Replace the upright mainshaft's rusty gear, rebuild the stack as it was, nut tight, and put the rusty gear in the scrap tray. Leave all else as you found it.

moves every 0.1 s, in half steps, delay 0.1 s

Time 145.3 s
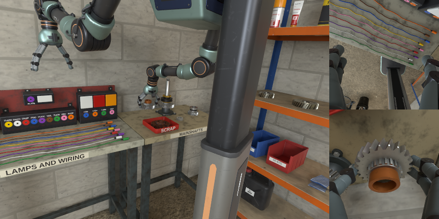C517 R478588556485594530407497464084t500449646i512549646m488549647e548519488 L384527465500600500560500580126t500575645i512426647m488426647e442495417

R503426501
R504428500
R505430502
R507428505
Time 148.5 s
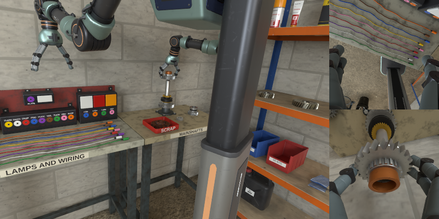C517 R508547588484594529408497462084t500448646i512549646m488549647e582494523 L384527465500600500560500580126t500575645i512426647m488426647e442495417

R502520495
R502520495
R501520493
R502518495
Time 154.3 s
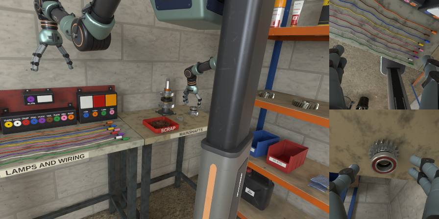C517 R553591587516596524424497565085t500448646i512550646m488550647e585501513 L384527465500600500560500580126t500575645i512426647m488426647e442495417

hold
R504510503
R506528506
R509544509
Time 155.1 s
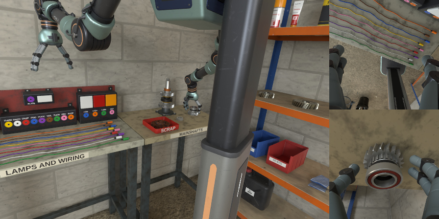C517 R556604590516596524424496565085t500448646i512550646m488550647e574505514 L384527465500600500560500580126t500575645i512426647m488426647e442495417

R505516502i500487500m500488500
R504506500i500488500m500488500
Rt500499500i500498500m500498500
Rt500510499i500491499m500491499
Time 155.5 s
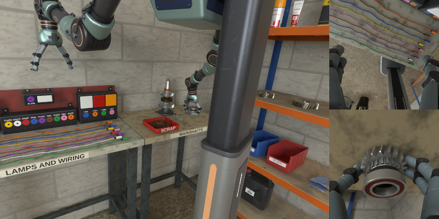C517 R556608591516596525424496565068t500456646i512541646m488541647e569505515 L384527465500600500560500580126t500575645i512426647m488426647e442495417

Rt500522497i500484498m500484498
Rt500525495i500482497m500482497
Rt500529493i500477496m500478496
Rt500528494m500477496
R501496497i500476496
R501492497
R501488497
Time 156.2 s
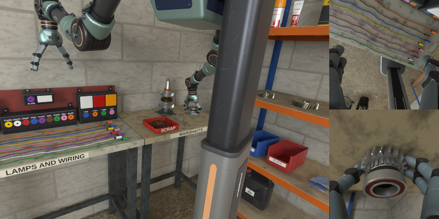C517 R556608591516596525424496565065t500458645i512540646m488540646e569505515 L384527465500600500560500580126t500575645i512426647m488426647e442495417

R501482497
R502472499
R500462500
R496446497502496499500
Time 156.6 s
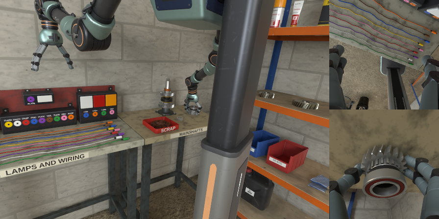C517 R557606591516596524424497565065t500458645i512540646m488540646e572505514 L384527465500600500560500580126t500575645i512426647m488426647e442495417

R491426496500492500500
R485412497500482500500
R475408495500472500500
R471410493500466500500
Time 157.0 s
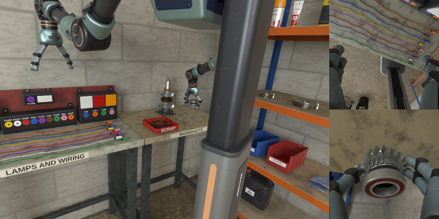C517 R555593591515596526420496559065t500458645i512540646m488540646e584501514 L384527465500600500560500580126t500575645i512426647m488426647e442495417

R467410493500464500500
R465412494500462500500
R465412494501462502500
R468414495500462500500
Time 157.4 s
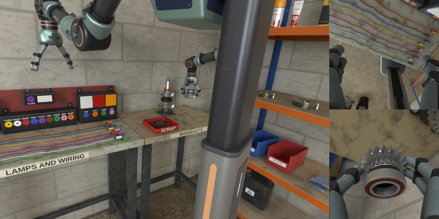C517 R548575590507596529407497535065t500458645i512540646m488540646e594491518 L384527465500600500560500580126t500575645i512426647m488426647e442495417

R466412496500462500500
R463414495500462500500
R460416494500462500500
R460418492500462500500
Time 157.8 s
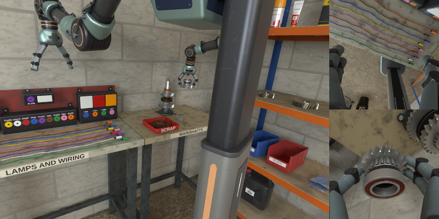C517 R540558590499596530400497508065t500458645i512540646m488540646e600476525 L384527465500600500560500580126t500575645i512426647m488426647e442495417

R458424493501464502500
R444438493501466502500
R430454492500468500500
R418476491500474500500
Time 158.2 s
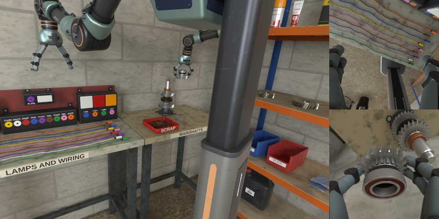C517 R529543589491595528402496480065t500458645i512540646m488540646e600466531 L384527465500600500560500580126t500575645i512426647m488426647e442495417

R411490491500478500500
R422498490500484500500
R445498491501492502500
R474496494503496501500
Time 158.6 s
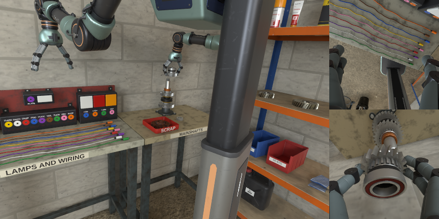C517 R511542588486596525407496464065t500458645i512540646m488540646e584490526 L384527465500600500560500580126t500575645i512426647m488426647e442495417

hold
hold
hold
hold
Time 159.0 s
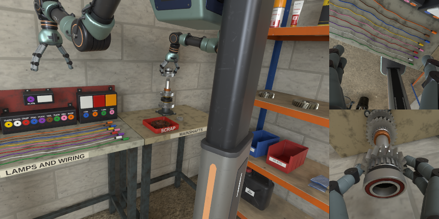C517 R508542588486596526408496462065t500458645i512540646m488540646e581493525 L384527465500600500560500580126t500575645i512426647m488426647e442495417

hold
R497492495
R498492492
hold
